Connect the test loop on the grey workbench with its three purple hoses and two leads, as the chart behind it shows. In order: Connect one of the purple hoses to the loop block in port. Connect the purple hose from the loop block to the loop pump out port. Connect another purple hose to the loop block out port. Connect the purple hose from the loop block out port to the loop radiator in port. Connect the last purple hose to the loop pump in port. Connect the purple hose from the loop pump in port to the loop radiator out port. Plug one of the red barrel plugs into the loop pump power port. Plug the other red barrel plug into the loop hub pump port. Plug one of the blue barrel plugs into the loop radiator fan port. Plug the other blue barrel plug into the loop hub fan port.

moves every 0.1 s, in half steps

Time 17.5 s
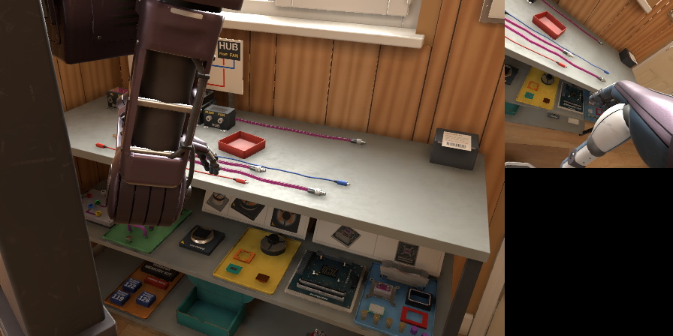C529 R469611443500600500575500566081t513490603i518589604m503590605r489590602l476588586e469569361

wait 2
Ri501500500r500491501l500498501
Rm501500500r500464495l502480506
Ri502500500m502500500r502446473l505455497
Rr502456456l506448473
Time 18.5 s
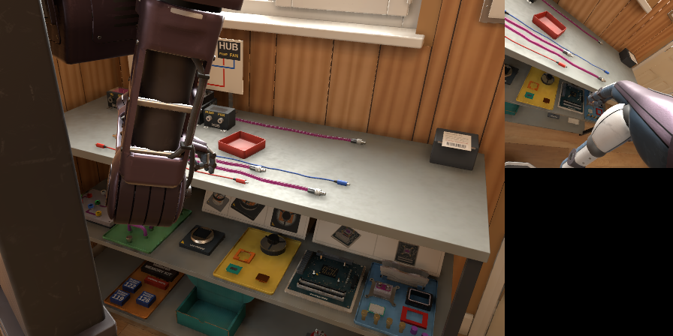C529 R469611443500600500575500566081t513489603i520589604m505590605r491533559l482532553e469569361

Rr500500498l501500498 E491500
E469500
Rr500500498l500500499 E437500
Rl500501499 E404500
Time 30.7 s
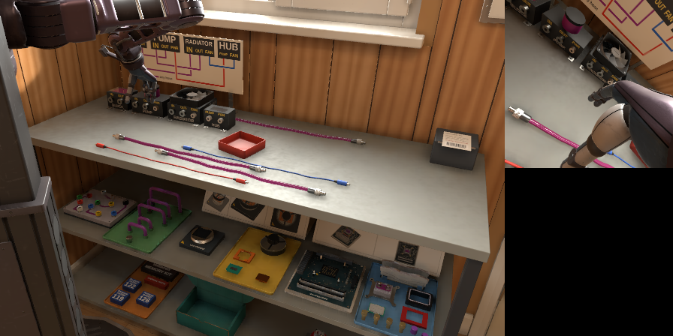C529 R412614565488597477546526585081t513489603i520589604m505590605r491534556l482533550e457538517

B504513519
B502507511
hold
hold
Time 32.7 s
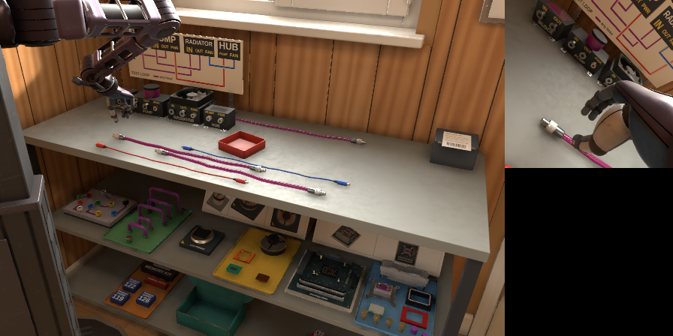C529 R398629566500600500542500591027t513519604i520558605m505560605r492534555l482533550e442547528

Rt500499500i500502500m500501500r500500501l500499500
R498500499
R498512500i500503501l500500501
R496528501500498500500
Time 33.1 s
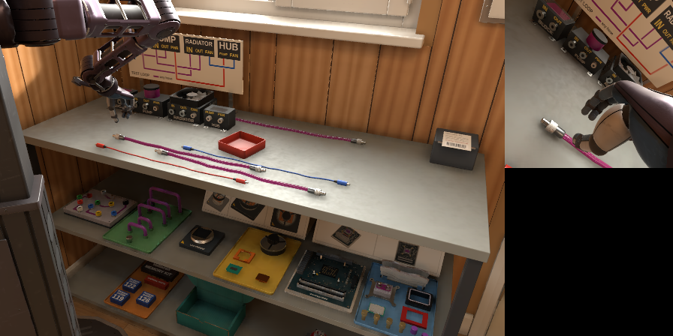C529 R398630566500600500542500591029t513519604i520560605m505561605r492534556l482532550e441547529

R493546504r500500499
R493556504502496500500
R492556502
R496548501t500504500i500494499m500496500e476520512
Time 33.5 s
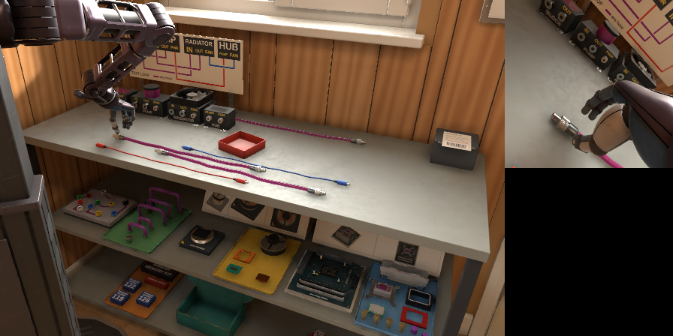C529 R397640567500600500540500592030t513518604i520561606m505561605r492534555l482533550e437553531

R498538499e482516509
R498526500t500504500i500494500m500496500
R498514499t500503500i500496500m500496500
Rt500503500i500496500m500496500
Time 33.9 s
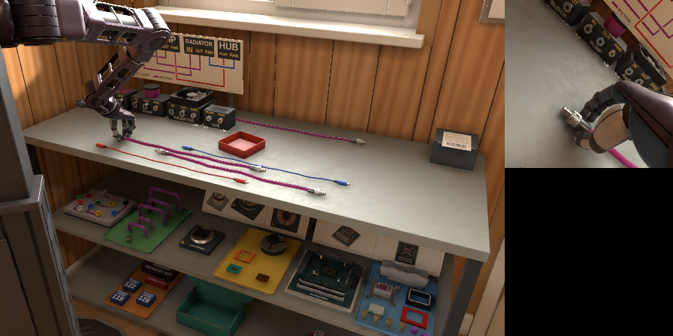C529 R397646567500600500540499592020t513523604i520554605m505556605r492534555l482533550e434556532

R500500498t500503500i500495500m500496500
Rt500503500i500496500m500496500
Rt500504500i500496500m500496500
Rt500499500i499500500m500496500
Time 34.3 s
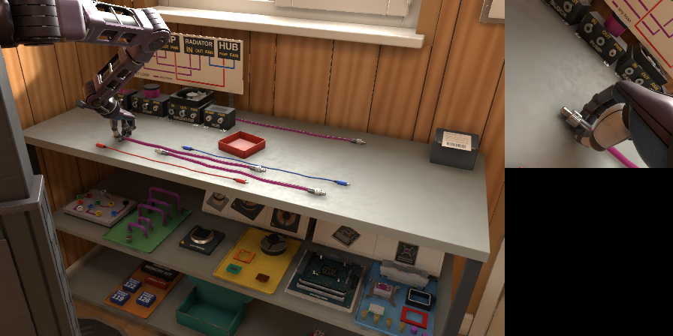C529 R397647567500600501540499592013t513525604i520550605m505551605r492534555l482533550e434556532

Ri500501500m500496500
Rt500501500i500499500m500499500
Rt501517495i499491497m500495497r500500499l500500499
Rt502527490i498486495m499491495r500500497l501500498
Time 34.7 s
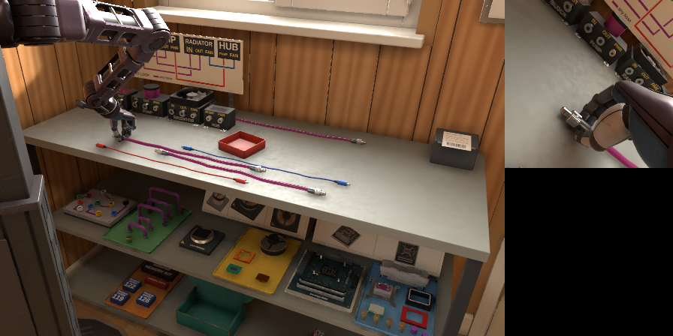C529 R397647567500600500540499592011t513526604i520549605m505549605r492534555l482533550e434556532

Rt502523491i498489495
Rt503526489i497487495m499488494l501500498
Rt504529486i497485493m500486493r500500498l501500498
R498490499t504530485i497484493r500500498
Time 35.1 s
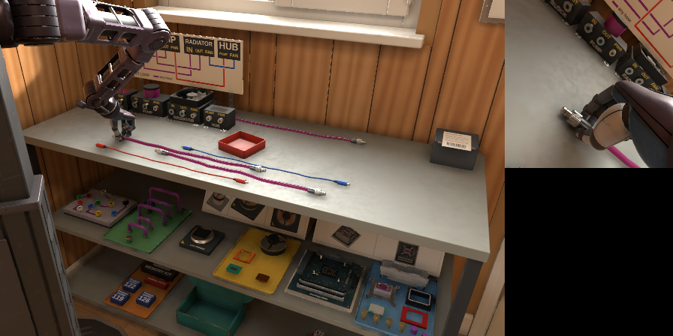C529 R397647567500600500540499592009t513528604i519549605m504549605r492534553l483533548e434556532

R498474499t504531484i497483492m499485492r500500498l500500498
R500452498498500500500t504532484i496483493r500500498l500500498
R500434498496500501500t504533483i497482492m496484492r500500498
R500436500491504504500r500500498l500500498
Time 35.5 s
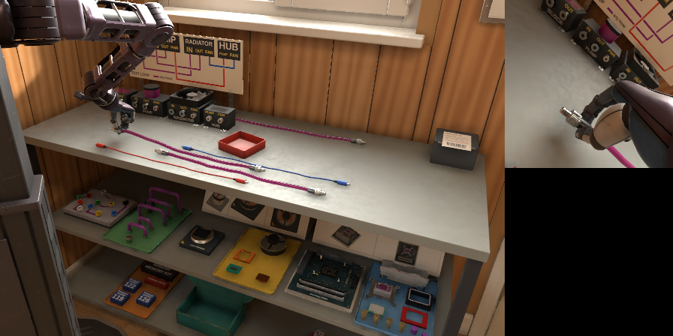C529 R397640567500600500540500592009t513528604i518548605m509549605r492533550l482533546e437551531

R500452502480508509500t504532484r500501498
R500472502472510513500t505536481i499480491m496483491l500501499
R499484502468510514500t505532484i500483492m497485492l500501499
R499492502469512516500t504531485i499484493m497486493r500501499
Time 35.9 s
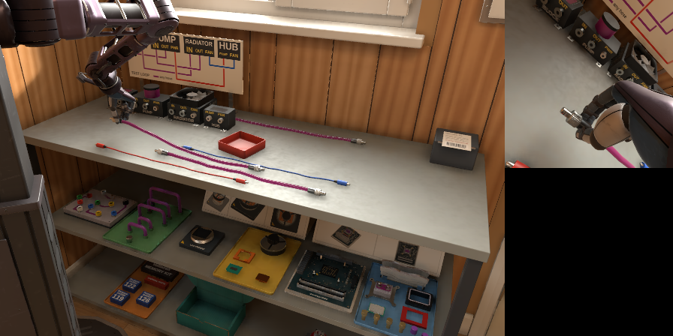C529 R397631567492598483545519587008t512527604i519548605m506549605r492534548l482534544e440546529

R499494504469514518500t505533483i497482492m498484491l500501499
R500496502475518516500t506535482i497481492m501483491
R500494500481522513500t506537480i500479491m498482490r499501499
R500496498487522507500t506538479
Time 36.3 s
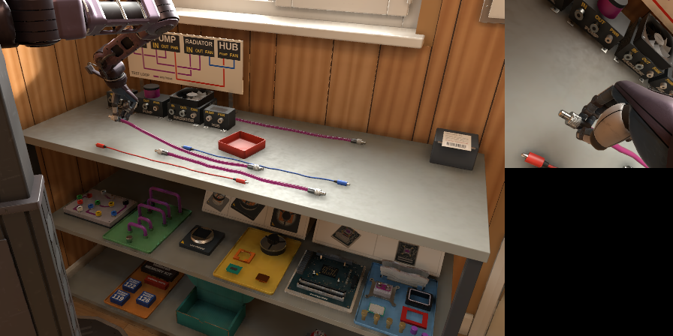C529 R396631567479593468550538578008t511527604i520547606m506549605r492535547l482535543e441544529

R500498498495518503500t507539478i495480490m498480488
R497500497500512500500m499479488r500501500
Rt508540477i496479489
Rt508541476i496478489
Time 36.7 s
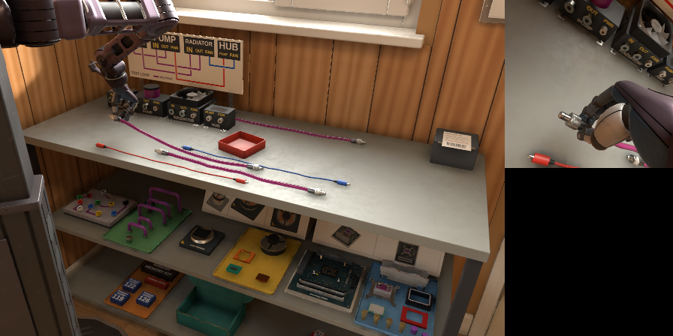C529 R396630567473591468558542570008t510528604i519547606m506549606r491536547l482535543e440545529

R500498498t509541475i496478488m498478487
Rt509542475i495477488m498477487
hold
hold
